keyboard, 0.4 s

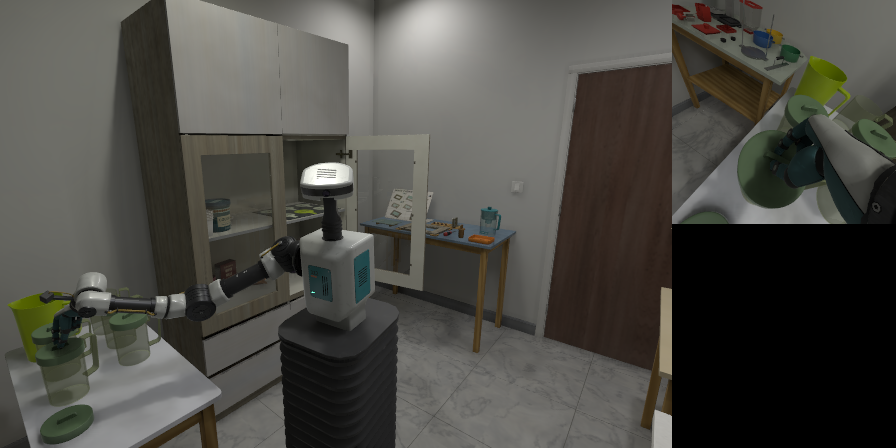R -864 592 972, -16 96 -25, -83 0 55, 2, tips 20 33 124, 22 57 126, 7 45 63, -10 43 56, -22 42 51. Base. Camera 1558, 0 23 97, 100 1 0

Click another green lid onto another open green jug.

> d9 r49 s15 e1 z12 thumb -5 -4 0 index -6 6 0 middle 0 -1 9 ring 0 -4 6 little 1 -2 5
